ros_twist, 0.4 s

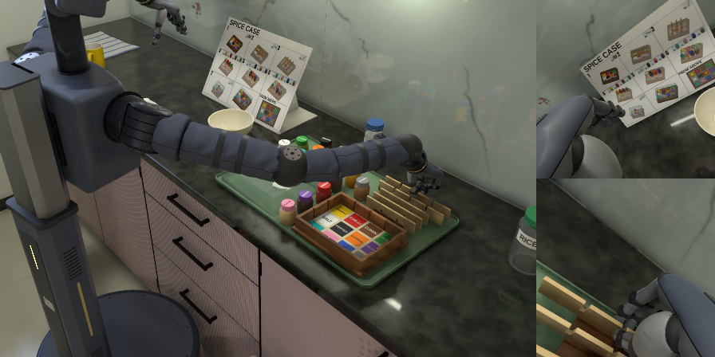R 603 -668 44, 0 0 -100, 98 -18 0, 0, tips 15 39 124, 23 54 125, 6 54 125, -10 40 62, -21 39 56. L 479 149 334, 0 0 -100, -100 0 0, 96, tips 15 12 123, 21 -106 124, 4 -106 125, -13 -107 122, -28 -104 102. Base. Camera -621 -1148 960, 63 52 -57, 64 -77 0

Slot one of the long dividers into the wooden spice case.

right_twist: {linear: {x: -0.060, y: 0.018, z: 0.110}, angular: {x: 0.00, y: 0.02, z: 0.00}}
right_gripper: {position: 0.000}
right_thumb: {thumb_x: 0.000, thumb_y: 0.000, thumb_z: 0.000}
right_index: {index_x: 0.000, index_y: 0.000, index_z: 0.000}
right_middle: {middle_x: 0.000, middle_y: 0.000, middle_z: 0.000}
right_ring: {ring_x: 0.000, ring_y: 0.000, ring_z: -0.006}
right_little: {little_x: 0.000, little_y: 0.001, little_z: -0.007}
left_twist: {linear: {x: 0.000, y: 0.000, z: 0.000}, angular: {x: 0.00, y: 0.00, z: 0.00}}
left_gripper: {position: 0.096}
left_thumb: {thumb_x: 0.000, thumb_y: 0.000, thumb_z: 0.000}
left_index: {index_x: 0.000, index_y: 0.000, index_z: 0.000}
left_middle: {middle_x: 0.000, middle_y: 0.000, middle_z: 0.000}
left_ring: {ring_x: 0.000, ring_y: 0.000, ring_z: 0.000}
left_little: {little_x: 0.000, little_y: 0.000, little_z: 0.000}
cmd_vel: {linear: {x: 0.000, y: 0.000}, angular: {z: 0.000}}
